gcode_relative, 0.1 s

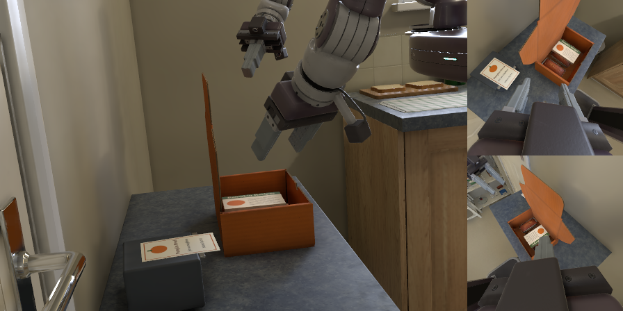R 485 -161 298, 44 64 -64, 86 -50 9, 0. L 490 217 211, 32 -61 -72, -89 -46 -1, 60. Base. Camera 620 1054 398, -7 -97 -23, -99 9 -9

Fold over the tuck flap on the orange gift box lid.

T1 G91 G1 X20.6 Y18.0 Z11.0 A-1.1 B0.1 C3.5 S0.1
T2 G91 G1 X17.1 Y-2.9 Z5.4 A1.4 B0.5 C-5.4 S59.8
